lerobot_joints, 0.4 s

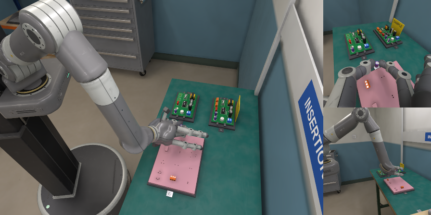R joints 38 53 4 112 -70 -61 121, 634 -114 90, 65 55 -53, 67 -74 5, 7, tips 0 -17 176, 30 123 158, 0 14 178, -30 122 159. Torso joints 814. Camera 539 -675 811, 2 69 -73, 100 -8 -4
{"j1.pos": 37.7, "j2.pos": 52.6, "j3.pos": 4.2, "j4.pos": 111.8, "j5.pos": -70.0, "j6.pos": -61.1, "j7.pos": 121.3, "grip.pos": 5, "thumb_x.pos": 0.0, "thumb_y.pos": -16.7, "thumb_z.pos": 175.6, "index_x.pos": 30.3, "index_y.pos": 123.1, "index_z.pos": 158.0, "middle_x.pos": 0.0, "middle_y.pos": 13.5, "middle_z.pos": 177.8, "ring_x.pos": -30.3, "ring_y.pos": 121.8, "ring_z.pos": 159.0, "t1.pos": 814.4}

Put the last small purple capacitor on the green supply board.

{"j1.pos": 28.6, "j2.pos": 56.8, "j3.pos": 5.2, "j4.pos": 100.8, "j5.pos": -88.8, "j6.pos": -68.0, "j7.pos": 132.7, "grip.pos": 0, "thumb_x.pos": 0.0, "thumb_y.pos": -7.1, "thumb_z.pos": 171.7, "index_x.pos": 30.3, "index_y.pos": 123.4, "index_z.pos": 157.8, "middle_x.pos": 0.0, "middle_y.pos": -0.5, "middle_z.pos": 171.8, "ring_x.pos": -30.3, "ring_y.pos": 122.1, "ring_z.pos": 158.8, "t1.pos": 814.4}
